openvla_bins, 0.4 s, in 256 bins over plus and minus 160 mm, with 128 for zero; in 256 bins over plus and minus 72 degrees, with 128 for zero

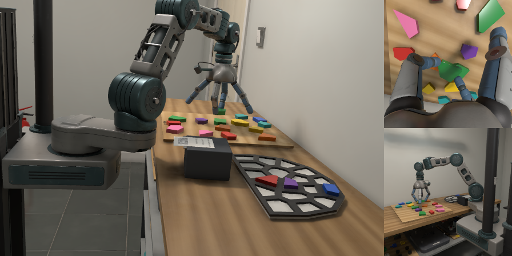R 94 -72 1355, -8 96 27, 34 -22 91, 52, tips 0 -35 157, 114 0 146, 0 35 158, -113 0 147. Base. Camera 359, 9 -96 -26

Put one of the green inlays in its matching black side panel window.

169 152 54 126 154 135 59 128 128 128 128 128 128 128 128 128 128 128 128 128 128 128
